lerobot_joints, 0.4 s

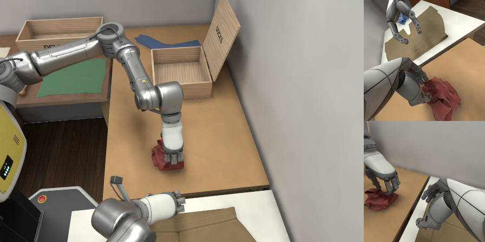R joints 83 79 -81 110 -95 37 -118, 600 -171 930, -3 47 -88, 100 6 0, 53, tips 13 16 134, 25 85 135, 6 85 135, -11 86 131. L joints 88 43 -75 99 100 -65 -13, 633 25 890, -2 23 -97, -9 97 23, 32, tips 15 -27 134, 25 -74 135, 7 -75 135, -12 -75 132. Torso joints 588. Base. Camera 621 -522 1697, 7 65 -76, 100 -9 1
{"right_j1.pos": 82.9, "right_j2.pos": 78.9, "right_j3.pos": -81.1, "right_j4.pos": 110.3, "right_j5.pos": -95.4, "right_j6.pos": 37.1, "right_j7.pos": -118.3, "right_grip.pos": 51, "right_thumb_x.pos": 12.9, "right_thumb_y.pos": 16.1, "right_thumb_z.pos": 134.1, "right_index_x.pos": 25.1, "right_index_y.pos": 85.0, "right_index_z.pos": 134.9, "right_middle_x.pos": 6.5, "right_middle_y.pos": 85.3, "right_middle_z.pos": 135.0, "right_ring_x.pos": -11.3, "right_ring_y.pos": 86.3, "right_ring_z.pos": 131.2, "left_j1.pos": 87.7, "left_j2.pos": 43.5, "left_j3.pos": -74.8, "left_j4.pos": 98.6, "left_j5.pos": 100.5, "left_j6.pos": -64.8, "left_j7.pos": -13.3, "left_grip.pos": 30, "left_thumb_x.pos": 14.7, "left_thumb_y.pos": -27.0, "left_thumb_z.pos": 134.2, "left_index_x.pos": 24.9, "left_index_y.pos": -74.5, "left_index_z.pos": 135.4, "left_middle_x.pos": 6.6, "left_middle_y.pos": -74.9, "left_middle_z.pos": 135.3, "left_ring_x.pos": -11.7, "left_ring_y.pos": -74.8, "left_ring_z.pos": 131.6, "t1.pos": 587.7, "forward.pos": 0.0, "left.pos": 0.0, "turn_left.pos": 0.0}

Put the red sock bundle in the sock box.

{"right_j1.pos": 82.9, "right_j2.pos": 78.9, "right_j3.pos": -81.1, "right_j4.pos": 110.2, "right_j5.pos": -95.4, "right_j6.pos": 37.1, "right_j7.pos": -118.4, "right_grip.pos": 51, "right_thumb_x.pos": 13.4, "right_thumb_y.pos": 16.2, "right_thumb_z.pos": 134.1, "right_index_x.pos": 25.1, "right_index_y.pos": 85.1, "right_index_z.pos": 134.9, "right_middle_x.pos": 6.4, "right_middle_y.pos": 85.1, "right_middle_z.pos": 134.9, "right_ring_x.pos": -11.2, "right_ring_y.pos": 85.6, "right_ring_z.pos": 131.2, "left_j1.pos": 86.8, "left_j2.pos": 45.9, "left_j3.pos": -69.9, "left_j4.pos": 94.7, "left_j5.pos": 108.2, "left_j6.pos": -65.3, "left_j7.pos": -25.4, "left_grip.pos": 38, "left_thumb_x.pos": 13.7, "left_thumb_y.pos": -23.0, "left_thumb_z.pos": 134.2, "left_index_x.pos": 24.9, "left_index_y.pos": -78.4, "left_index_z.pos": 135.4, "left_middle_x.pos": 6.6, "left_middle_y.pos": -78.9, "left_middle_z.pos": 135.4, "left_ring_x.pos": -11.7, "left_ring_y.pos": -79.4, "left_ring_z.pos": 131.6, "t1.pos": 587.7, "forward.pos": 0.0, "left.pos": 0.0, "turn_left.pos": 0.0}
